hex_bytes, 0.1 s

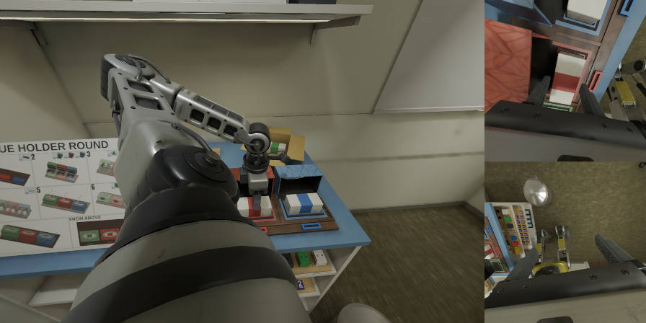R 352 47 -204, 0 100 0, 31 0 -95, 110. L 38 401 366, 1 100 0, 9 0 -100, 58. Base. Head 72 35. Camera 476, 0 58 81, 100 0 0

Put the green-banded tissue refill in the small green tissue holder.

8008008008008008000008057FE70680080080079E800800800800800
